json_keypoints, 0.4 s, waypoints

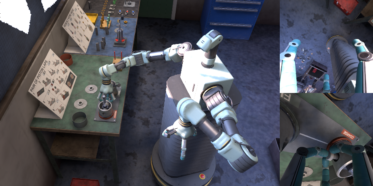R 570 -241 48, 9 27 -96, 30 91 28, 12, tips 0 -3 129, 17 8 131, -18 8 131. L 304 368 385, 0 0 -100, 72 -70 0, 142, tips 0 82 147, 71 -41 147, -71 -41 147. Base. Camera 660 926 1390, -18 -65 -73, -97 25 2
{"right": {"points": [560.1, -272.5, 163.3, 565.6, -255.0, 43.7, 575.0, -226.1, 52.6], "thumb": [0.0, -3.3, 129.2], "index": [17.2, 7.9, 130.6], "middle": [-17.6, 7.6, 130.9]}, "left": {"points": [304.5, 367.7, 505.0, 362.5, 311.2, 385.0, 246.4, 424.3, 385.0], "thumb": [0.0, 82.0, 146.6], "index": [71.1, -41.0, 146.5], "middle": [-71.1, -41.0, 146.5]}, "base": [0.0, 0.0, 0.000]}

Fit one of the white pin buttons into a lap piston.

{"right": {"points": [560.0, -269.8, 162.6, 567.4, -246.8, 44.6, 573.4, -228.5, 50.3], "thumb": [0.0, -2.1, 127.8], "index": [7.3, 6.6, 125.6], "middle": [-7.8, 4.7, 125.1]}, "left": {"points": [304.7, 368.6, 505.0, 362.6, 311.1, 385.4, 246.6, 424.2, 384.6]}, "base": [-0.1, 0.2, -0.001]}
